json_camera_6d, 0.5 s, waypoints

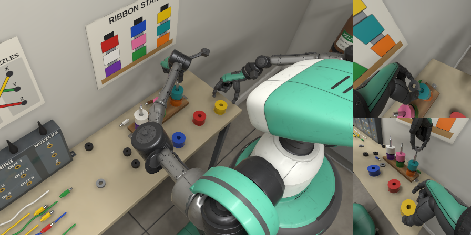R 203 -85 1327, -20 83 53, -93 -33 18, 47, tips 15 4 124, 15 89 126, 7 44 74, -10 40 66, -21 39 60. L 5 -168 1256, 10 55 83, 37 75 -54, 17, tips 15 -24 124, 15 -68 125, 6 -45 64, -10 -41 57, -22 -41 52. Base. Camera 1081, 7 -60 -80
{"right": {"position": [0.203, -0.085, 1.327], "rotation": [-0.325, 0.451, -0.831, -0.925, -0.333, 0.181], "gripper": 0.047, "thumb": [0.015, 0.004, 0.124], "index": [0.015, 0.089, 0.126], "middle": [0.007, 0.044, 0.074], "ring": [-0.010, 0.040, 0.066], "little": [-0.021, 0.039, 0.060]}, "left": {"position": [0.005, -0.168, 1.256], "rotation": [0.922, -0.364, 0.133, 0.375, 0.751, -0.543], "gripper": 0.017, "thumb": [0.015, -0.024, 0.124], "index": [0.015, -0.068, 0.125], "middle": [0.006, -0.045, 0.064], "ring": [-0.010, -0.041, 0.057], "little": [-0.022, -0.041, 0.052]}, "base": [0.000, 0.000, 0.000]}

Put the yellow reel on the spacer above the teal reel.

{"right": {"position": [0.198, -0.067, 1.355], "rotation": [-0.320, 0.449, -0.834, -0.924, -0.340, 0.172], "gripper": 0.047, "thumb": [0.015, 0.004, 0.124], "index": [0.015, 0.090, 0.126], "middle": [0.007, 0.044, 0.074], "ring": [-0.010, 0.040, 0.066], "little": [-0.021, 0.039, 0.059]}, "left": {"position": [0.005, -0.144, 1.289], "rotation": [0.922, -0.365, 0.131, 0.375, 0.752, -0.542], "gripper": 0.002, "thumb": [0.015, -0.030, 0.123], "index": [0.016, -0.062, 0.124], "middle": [0.006, -0.045, 0.064], "ring": [-0.011, -0.042, 0.057], "little": [-0.021, -0.041, 0.052]}, "base": [0.000, 0.000, 0.000]}
